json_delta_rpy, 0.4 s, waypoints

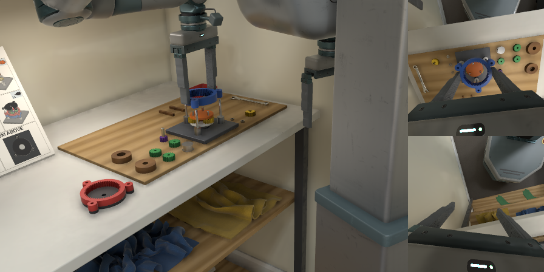R 415 -318 31, 0 0 -100, 0 100 0, 128. L 572 -23 114, -1 0 -100, -38 93 1, 91. Base. Camera -481 467 486, 83 -39 -39, -45 -89 -7

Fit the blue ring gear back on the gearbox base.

{"right": {"position": {"x": -0.3, "y": 0.9, "z": 0.3}, "rotation": {"roll": 0.0, "pitch": -0.1, "yaw": 0.0}}, "left": {"position": {"x": 4.0, "y": -4.5, "z": -3.3}, "rotation": {"roll": -0.3, "pitch": -0.6, "yaw": 0.0}, "grip": 0.68}, "base": {"forward": 0.0, "left": -0.1, "turn_left": 0.0}}
